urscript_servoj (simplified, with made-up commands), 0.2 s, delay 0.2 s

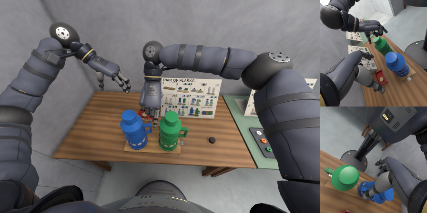R joints 100 7 -93 84 -49 95 80, 402 41 1127, 10 -1 -99, -99 4 -10, 72, tips 15 -12 123, 15 106 124, 6 43 74, -10 40 66, -22 40 59. L joints 69 52 -41 97 109 -98 -45, 481 233 1177, 0 0 -100, 4 100 0, 96, tips 15 12 123, 23 -106 124, 6 -106 125, -10 -41 66, -21 -39 60. Torso joints 774. Base. Camera 129 6 1482, 65 5 -76, 7 -100 0
right: servoj([1.7516, 0.1201, -1.6243, 1.4638, -0.8553, 1.6615, 1.4004])
right: rq_move(65)
right: set_thumb([0.015, -0.012, 0.123])
right: set_index([0.015, 0.106, 0.124])
right: set_middle([0.006, 0.043, 0.074])
right: set_ring([-0.010, 0.040, 0.066])
right: set_little([-0.022, 0.040, 0.059])
left: servoj([1.1985, 0.9079, -0.7233, 1.6923, 1.9104, -1.7130, -0.7915])
left: rq_move(0)
left: set_thumb([0.015, 0.012, 0.123])
left: set_index([0.023, -0.106, 0.124])
left: set_middle([0.006, -0.106, 0.125])
left: set_ring([-0.010, -0.041, 0.066])
left: set_little([-0.021, -0.039, 0.060])
set_torso([0.774])
set_base([0.000, 0.000, 0.0000])

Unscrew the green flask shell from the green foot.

right: servoj([1.7509, 0.1141, -1.6252, 1.4565, -0.8555, 1.6632, 1.3996])
right: rq_move(64)
left: servoj([1.1967, 0.9103, -0.7226, 1.6890, 1.9109, -1.7133, -0.7964])
left: set_middle([0.006, -0.107, 0.125])
left: set_little([-0.021, -0.039, 0.059])
set_base([-0.028, 0.003, -0.1908])
